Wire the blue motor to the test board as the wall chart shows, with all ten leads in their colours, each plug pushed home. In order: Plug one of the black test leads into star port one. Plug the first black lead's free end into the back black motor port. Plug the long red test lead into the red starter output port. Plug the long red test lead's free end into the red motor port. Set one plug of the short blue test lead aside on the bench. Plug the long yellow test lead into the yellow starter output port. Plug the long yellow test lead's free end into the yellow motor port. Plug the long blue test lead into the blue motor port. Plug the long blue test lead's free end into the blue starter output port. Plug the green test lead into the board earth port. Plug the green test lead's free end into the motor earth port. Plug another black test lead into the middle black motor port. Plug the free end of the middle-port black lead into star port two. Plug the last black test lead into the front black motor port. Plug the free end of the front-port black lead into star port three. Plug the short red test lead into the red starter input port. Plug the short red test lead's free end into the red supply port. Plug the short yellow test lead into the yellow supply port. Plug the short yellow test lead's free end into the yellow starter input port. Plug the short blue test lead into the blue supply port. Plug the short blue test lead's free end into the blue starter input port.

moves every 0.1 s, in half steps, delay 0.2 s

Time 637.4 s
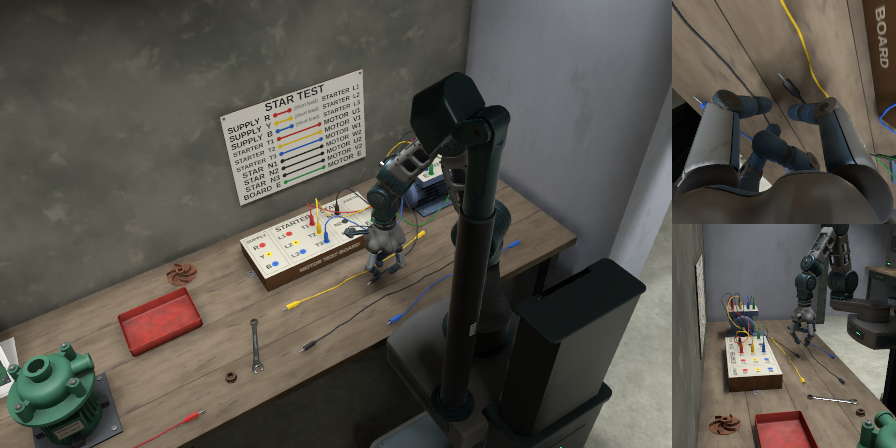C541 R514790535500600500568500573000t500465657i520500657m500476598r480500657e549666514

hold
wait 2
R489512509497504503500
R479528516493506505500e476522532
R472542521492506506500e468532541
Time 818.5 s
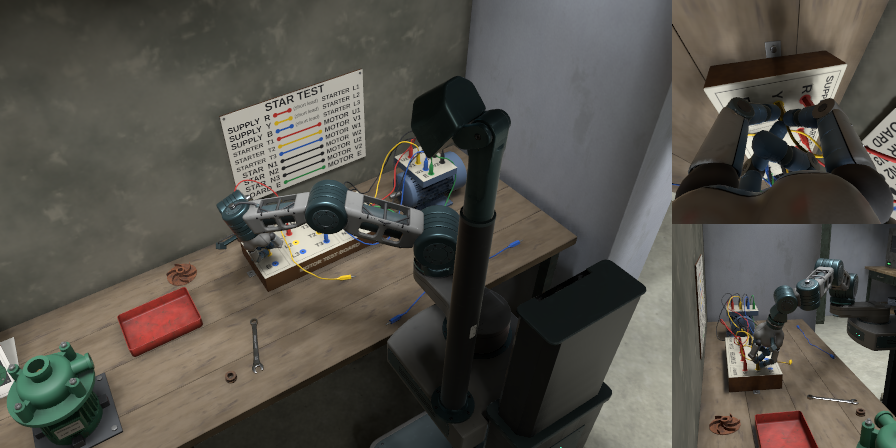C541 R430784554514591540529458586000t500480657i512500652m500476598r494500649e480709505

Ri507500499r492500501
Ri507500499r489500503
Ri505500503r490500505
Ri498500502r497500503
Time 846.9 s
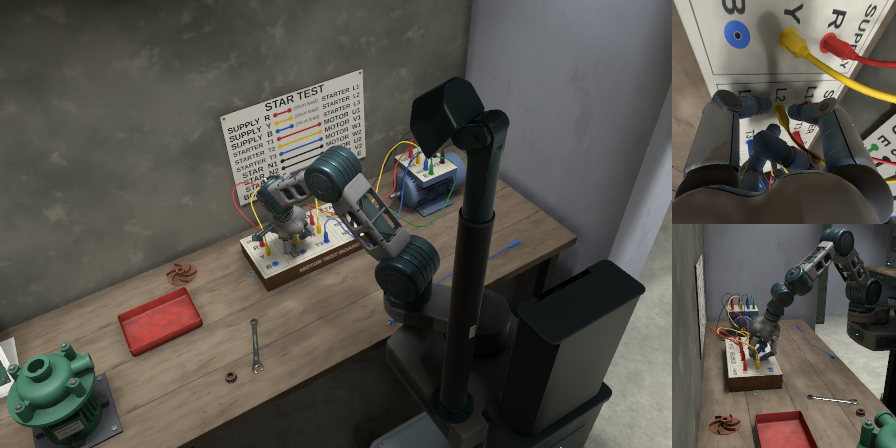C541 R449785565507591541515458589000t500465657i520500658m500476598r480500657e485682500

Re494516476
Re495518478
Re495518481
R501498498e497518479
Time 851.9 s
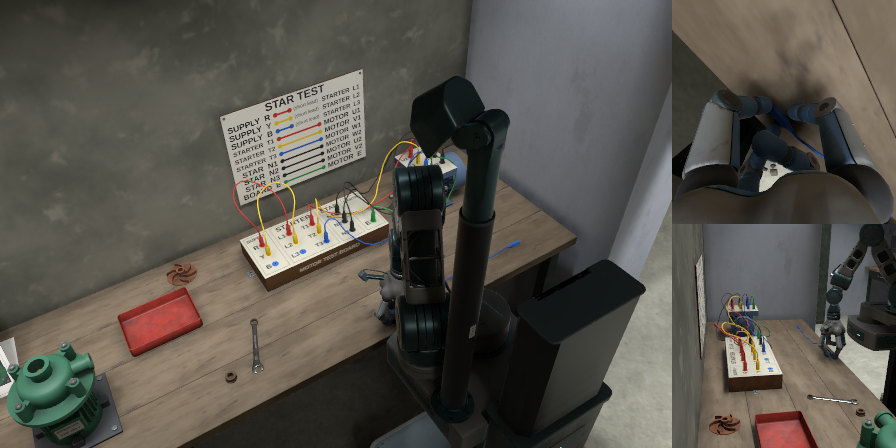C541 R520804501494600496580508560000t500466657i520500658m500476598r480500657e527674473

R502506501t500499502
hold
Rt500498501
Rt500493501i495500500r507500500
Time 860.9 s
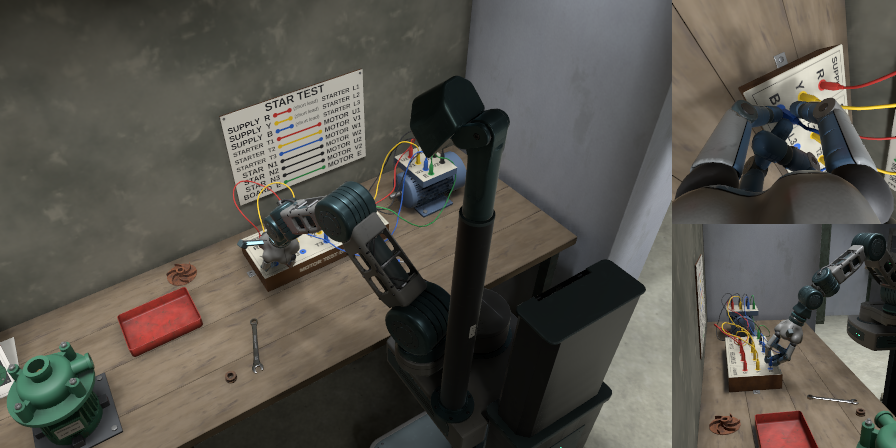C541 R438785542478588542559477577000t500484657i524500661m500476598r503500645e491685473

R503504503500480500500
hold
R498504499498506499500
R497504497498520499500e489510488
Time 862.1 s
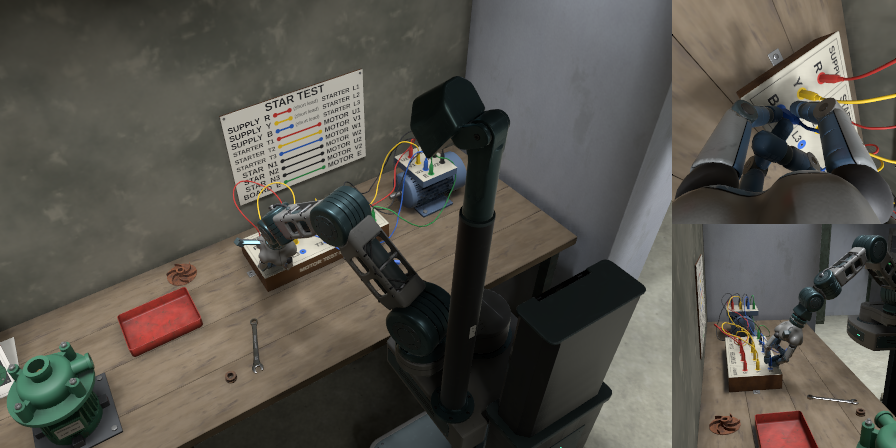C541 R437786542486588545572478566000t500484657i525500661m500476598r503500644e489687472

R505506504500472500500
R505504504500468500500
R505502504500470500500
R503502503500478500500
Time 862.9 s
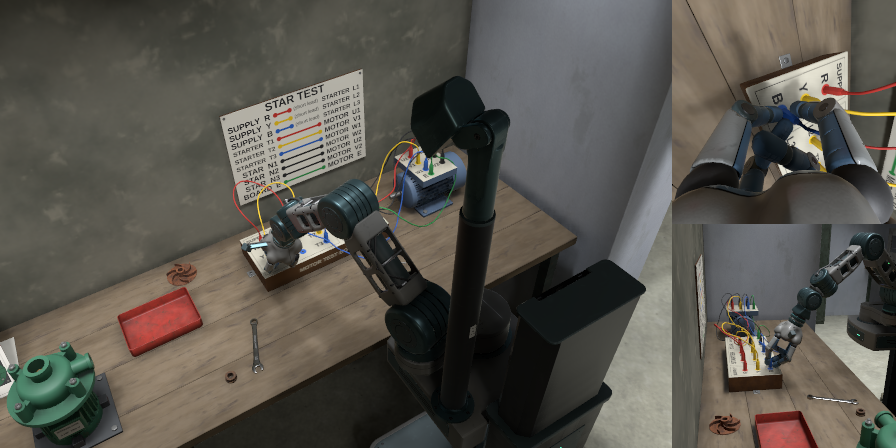C541 R438787543476588541554477581000t500484657i524500661m500476598r503500645e492685474

hold
hold
hold
Rt500496500i504500500r487500508
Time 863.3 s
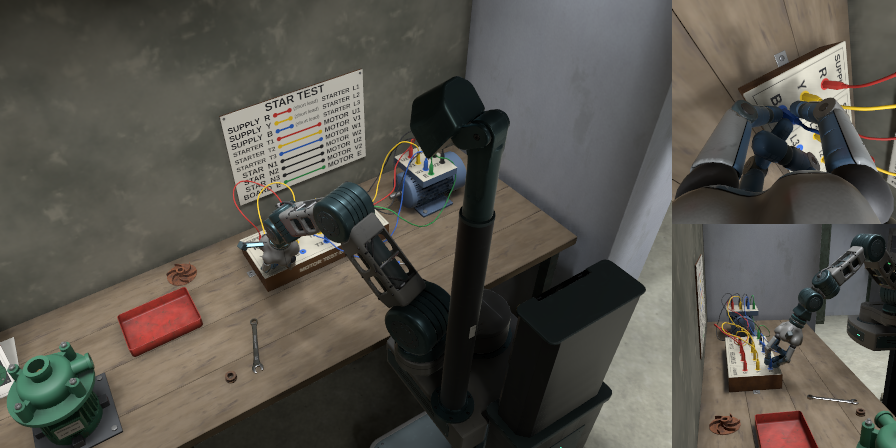C541 R438787542480588543562477575000t500484657i524500661m500476598r503500645e490686473

Ri506500500r486500508
Ri507500500r485500509
Ri504500500r486500506
Ri500500498r487500505
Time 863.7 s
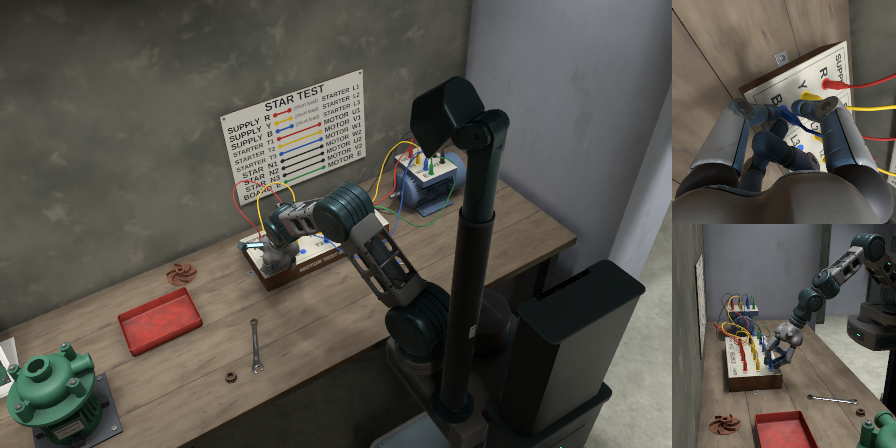C541 R438787542480588543562477575000t500481657i528500661m500476598r493500651e490686473

Ri498500498r490500504
Ri498500498
Rr498500501
hold
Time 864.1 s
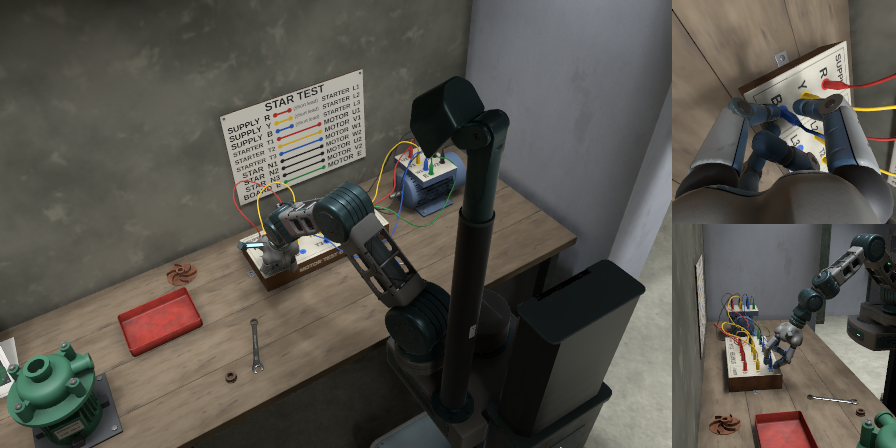C541 R438787542480588543562477575000t500480657i529500659m500476598r479500657e490686473

Ri500500499
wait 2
R497494503497504487500
R493490505495506475500
R489488507492506470500
R491486505492506470500
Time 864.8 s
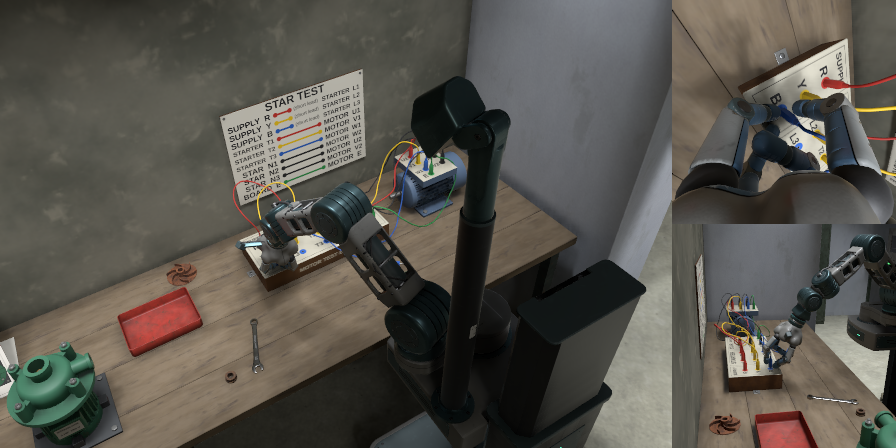C541 R438786542486590542562474574000t500480657i528500657m500476598r478500657e489686473

R491486505494506469500
R491488505494506469500
R491488505493508468500
R493488505494508469500
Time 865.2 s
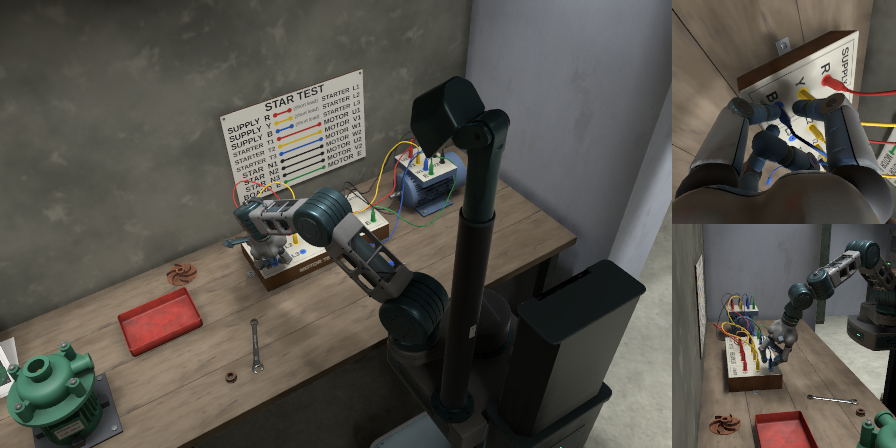C541 R436783543508592538558465573000t500480657i528500657m500476598r478500657e479691476

R494494501497504482500
hold
hold
hold
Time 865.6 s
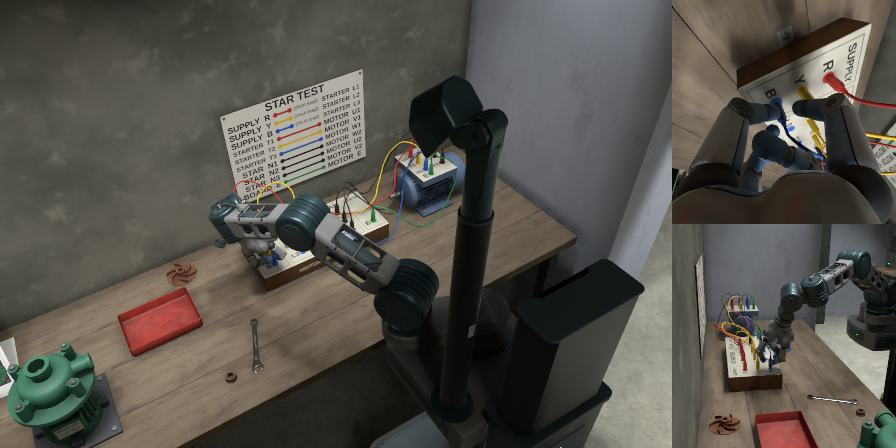C541 R435782544525591534555458573000t500480657i528500657m500476598r478500657e469699482

hold
hold
Ri493500501r512500496
Ri485500494r516500492
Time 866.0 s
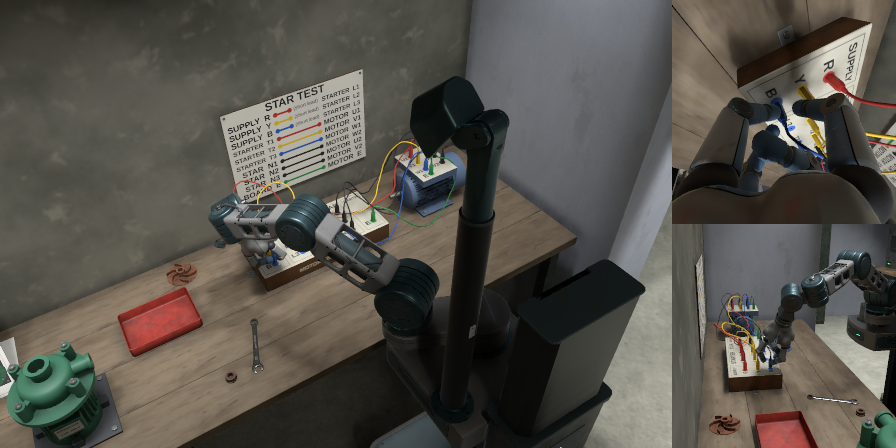C541 R435782544525591534555458572000t500480657i528500657m500476598r478500657e468699482

Ri484500493r516500492
Ri484500492r515500491
Ri487500494r513500492
Ri488500494r513500491
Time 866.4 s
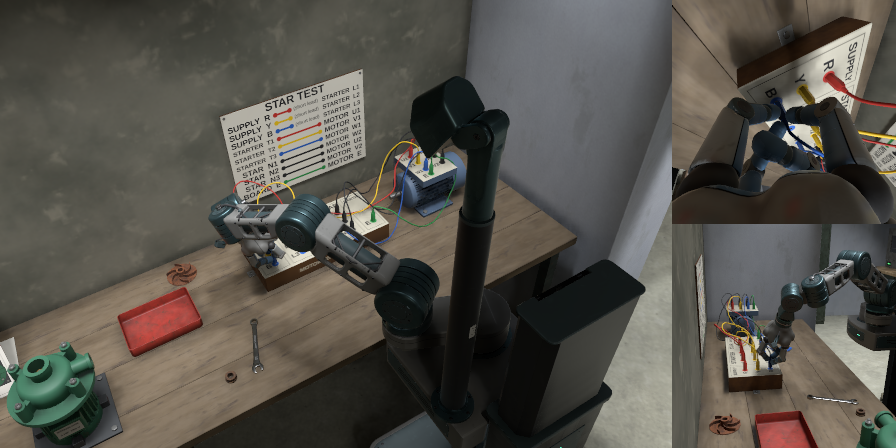C541 R435782544525591534555458572000t500480657i514500652m500476598r493500651e468699482

Ri488500494r514500490
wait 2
R500506500
R500512500
R500518500
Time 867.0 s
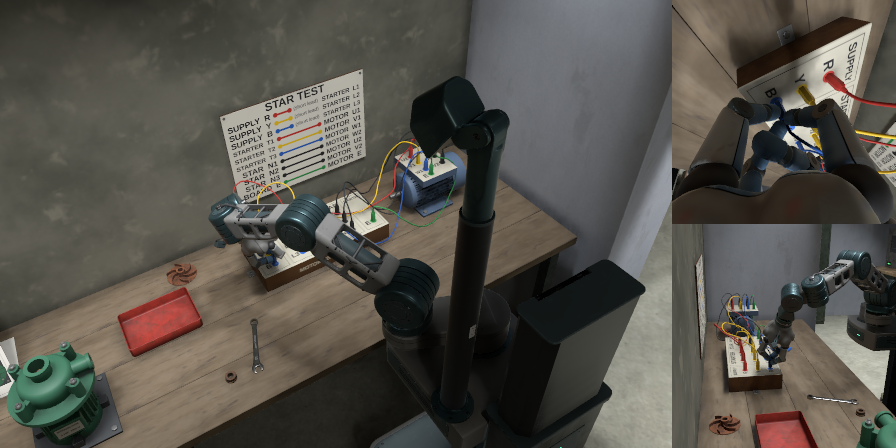C541 R435782544525591534555458572000t500480657i512500652m500476598r493500651e468699482

R502524501
R502528501
R501530498
R501534498
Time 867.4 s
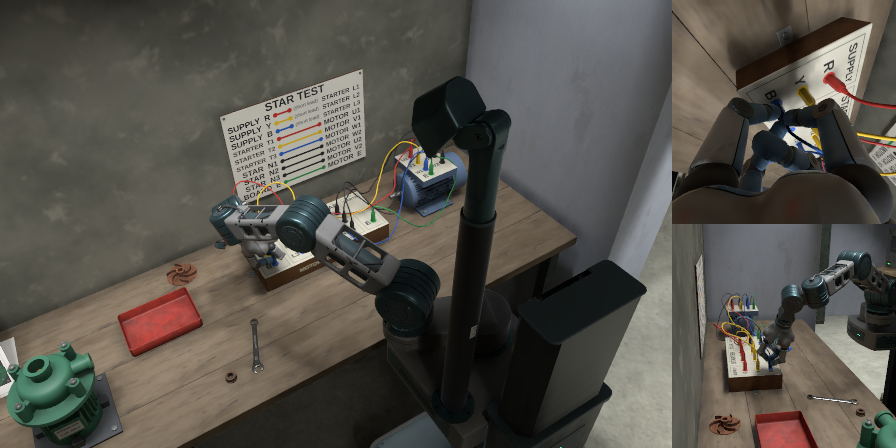C541 R435783544524591535555458572000t500480657i512500652m500476598r493500650e468700482

R500530500
R500534500e493522502
R500536500
hold
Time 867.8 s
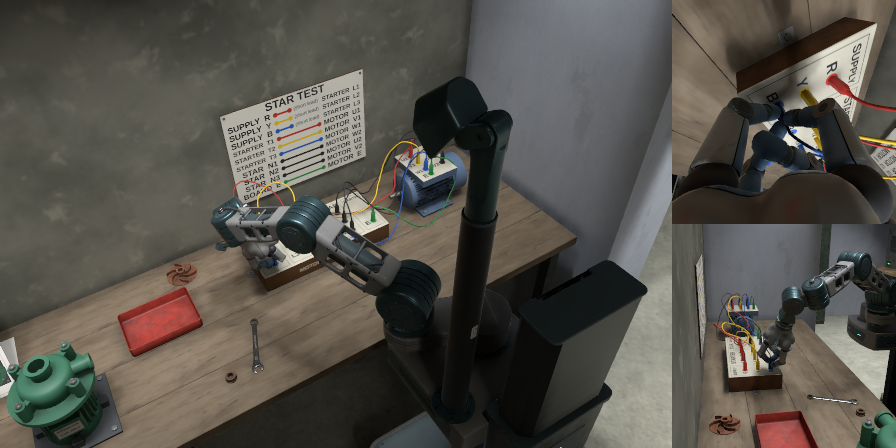C541 R435784544524591535556458572000t500480657i512500651m500476598r493500649e468700482

hold
R499528502
R499520502
R500514500
R500510500
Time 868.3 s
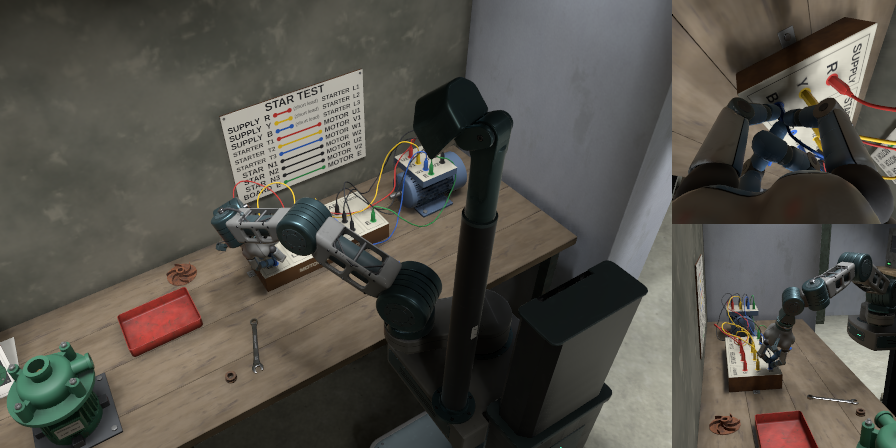C541 R435784544524591535556458572000t500480657i512500651m500476598r493500648e468701482

R500510500
hold
hold
Rt500485500i507500499r491500502
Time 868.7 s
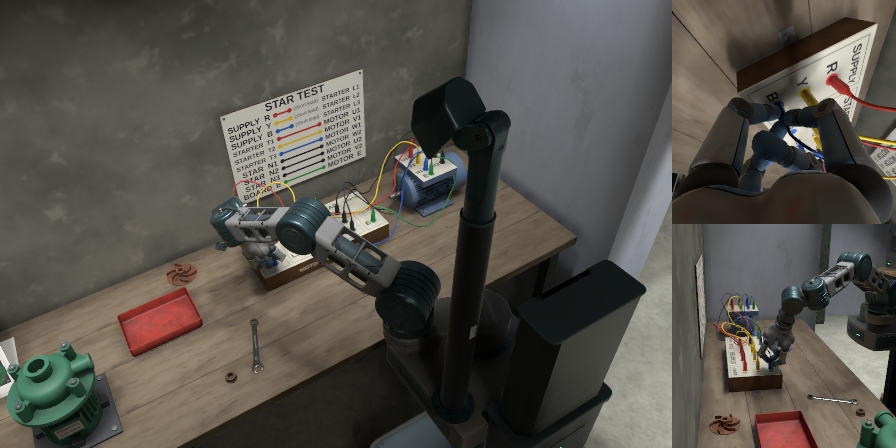C541 R435784544524591534555458572000t500480657i512500652m500476598r494500649e468701482

Rr492500500
Ri507500499r493500500
Ri507500499r491500501
R502498501i505500500r488500504
Ri501500503r494500504
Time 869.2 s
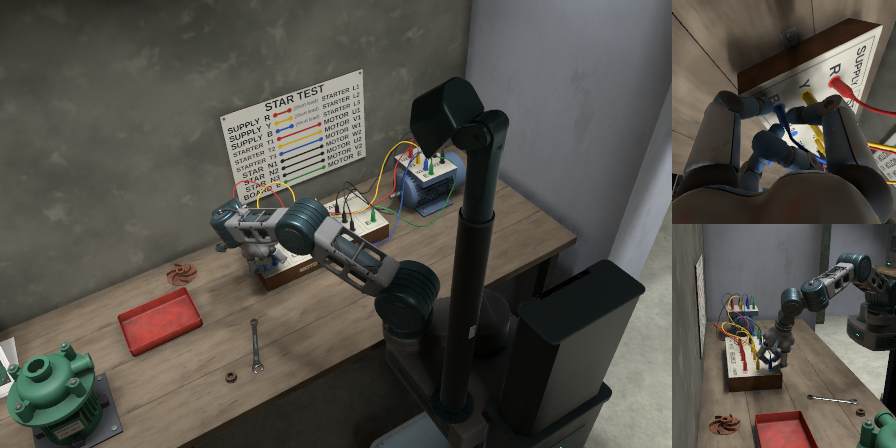C541 R435785544525591534555458572000t500466657i518500651m500476598r487500649e468702482

Ri494500501r502500502
Ri493500501r505500501
Ri496500502r503500502
hold
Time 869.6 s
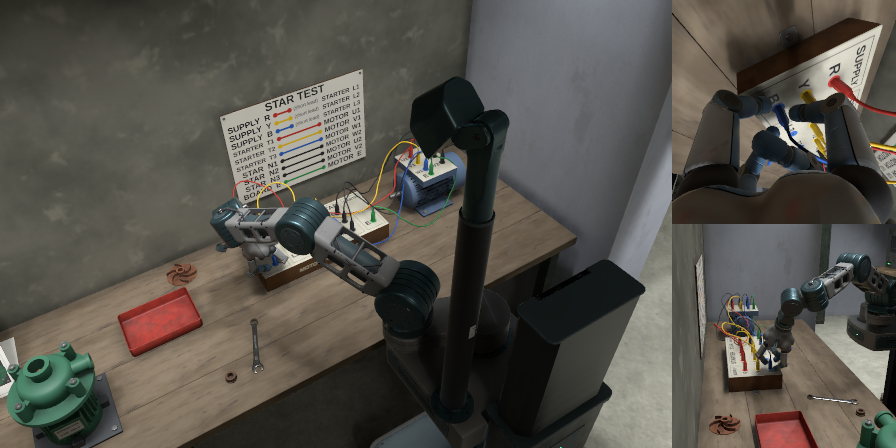C541 R435785544525591534555458572000t500465657i521500652m500476598r479500653e468701482

Ri501500503r499500503
Ri503500503r498500503
R500498500i503500503
R498490499497494497500
R497478497493486496500
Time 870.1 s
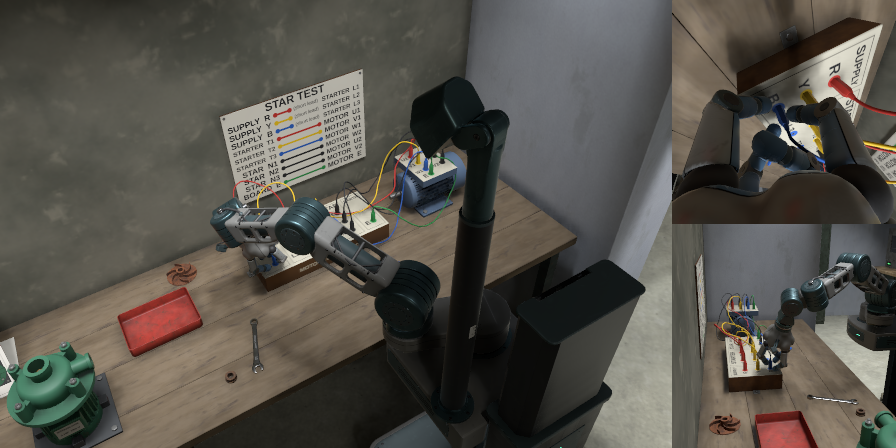C541 R435785544525591534555458572000t500465657i518500656m500476598r481500657e468701482

R498466496490476494500
R498454493487468494500
R503448484485466493500
R506444477485466493500
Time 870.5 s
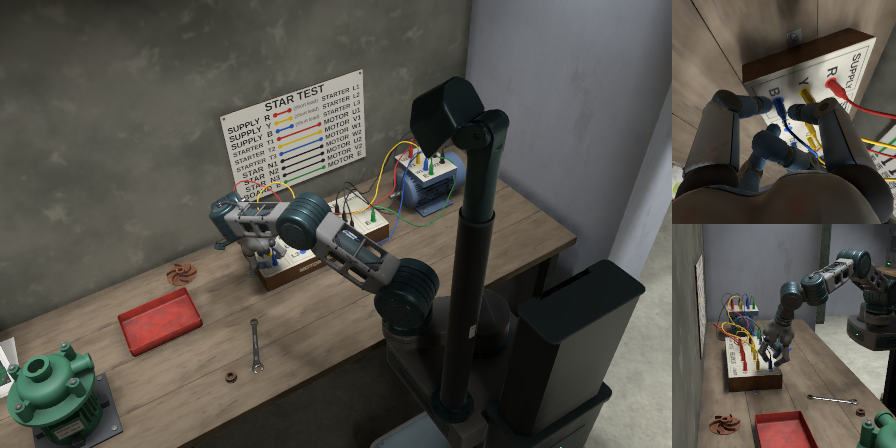C541 R435780543524592532543461581000t500465657i520500657m500476598r480500657e469699482

R511444468485466493500
R520446467485466493500
R532458477487466494500
R545472490485466496500
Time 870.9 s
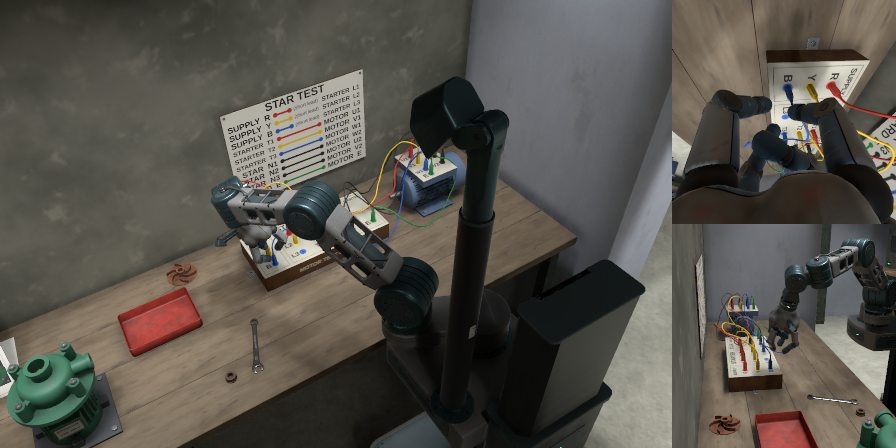C541 R436768538520594528519469593000t500465657i520500657m500476598r480500657e474689480

R559488505485466496500
R568502518487466494500
R574510523488464495500
R578512526487464497500
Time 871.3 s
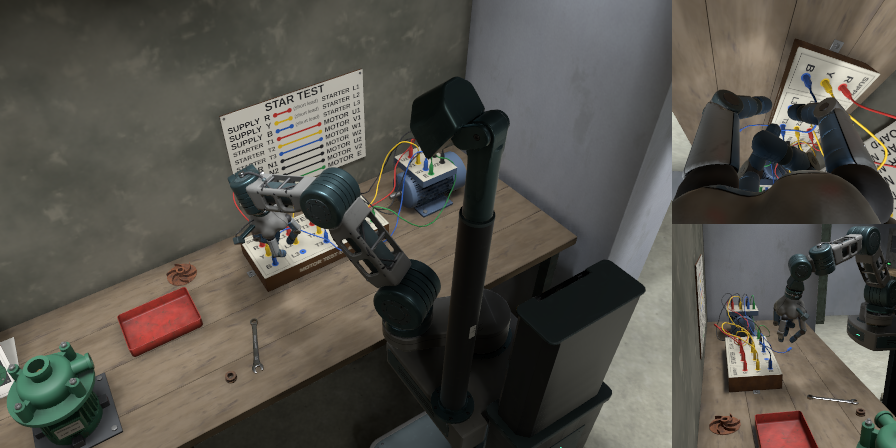C541 R447763536517596523493478597000t500465657i520500657m500476598r480500657e484680478

R580512525487464497500e549480507
R579514527488466498500
R579514524488466498500
R579514527488464498500
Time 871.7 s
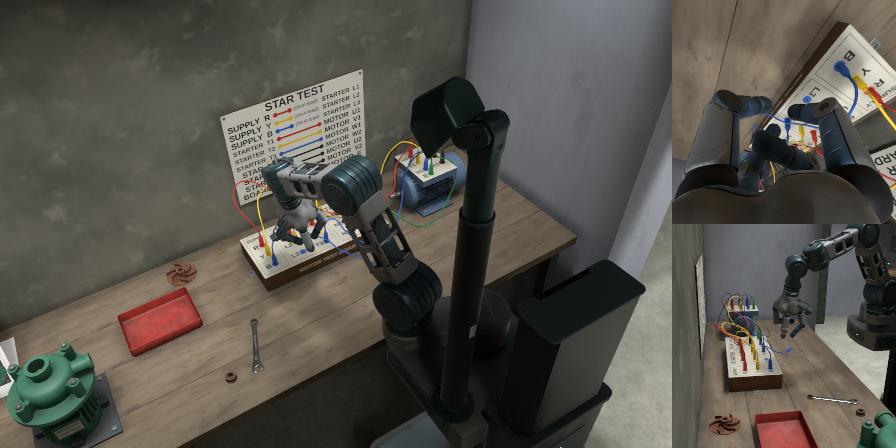C541 R463766542514597519466487593000t500465657i520500657m500476598r480500657e495674480

R581514528490464499500
R580514525490464499500
R580512525490464499500
R581512528490464499500
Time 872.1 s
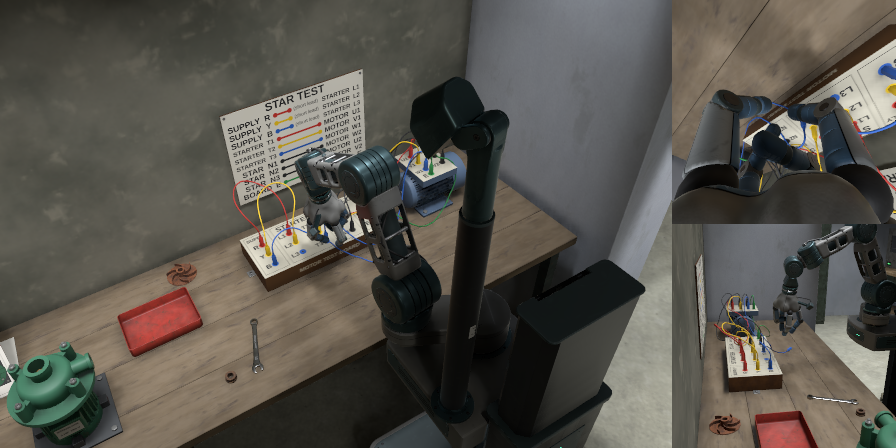C541 R480769547510598514442494582000t500465657i520500657m500476598r480500657e504671483

R579514527490464499500
R579514527492464501500
R578516526492464501500
R576520524490464502500
